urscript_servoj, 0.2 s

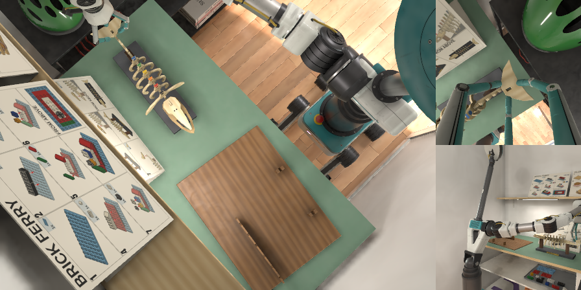R joints 147 77 -105 50 -99 112 -53, 523 -709 156, 0 -1 -100, -91 -41 0, 38, tips 0 -24 199, 24 14 199, -21 13 199. Torso joints 130. Base. Camera 624 -103 1468, -8 -9 -99, -73 68 0
servoj([2.5678, 1.3365, -1.8337, 0.8807, -1.7274, 1.9556, -0.9285])
rq_move(199)
set_thumb([0.000, -0.024, 0.199])
set_index([0.024, 0.014, 0.199])
set_middle([-0.021, 0.013, 0.199])
set_torso([0.130])
set_base([0.000, 0.000, 0.0000])

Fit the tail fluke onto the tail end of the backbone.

servoj([2.5565, 1.3459, -1.8337, 0.8930, -1.7214, 1.9445, -0.9218])
rq_move(221)
set_thumb([0.001, -0.020, 0.198])
set_index([0.012, 0.008, 0.196])
set_middle([-0.014, 0.011, 0.197])
set_base([0.000, 0.000, 0.0003])
